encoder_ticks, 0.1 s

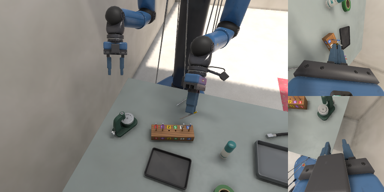R joints 0 -6 125 11 -83 -32, 505 -173 116, 58 19 -79, 51 -84 17, 40. L joints -13 -3 114 -18 -67 -91, 564 171 99, 73 12 -67, 68 -28 68, 3. Torso joints 669. Camera 946 198 610, -56 -31 -76, -42 91 -6
2049,1984,3472,2176,1099,1679,40,1905,2017,3346,1849,1287,1017,3,669

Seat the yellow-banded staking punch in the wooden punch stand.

2049,1984,3472,2177,1099,1679,40,1859,2054,3299,1789,1307,818,0,669
